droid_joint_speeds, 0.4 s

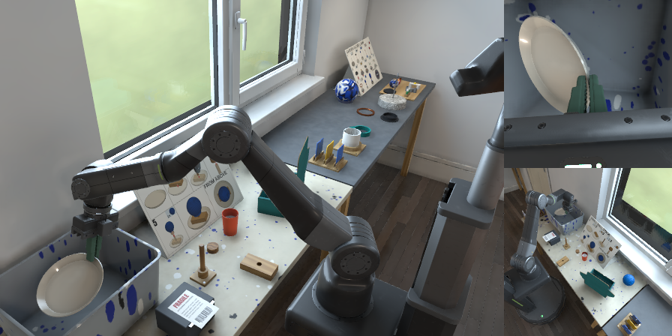R joints -31 52 54 17 65 24, 642 341 188, 0 31 -95, 0 -95 -31, 4. Torso joints 426. Base. Camera -146 806 976, 46 -72 -52, -84 -55 2

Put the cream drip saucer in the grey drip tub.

[0.01, 0.23, 0.10, 0.06, -0.31, -0.12, 1.00, 0.000, 0.000, 0.000, 0.000]
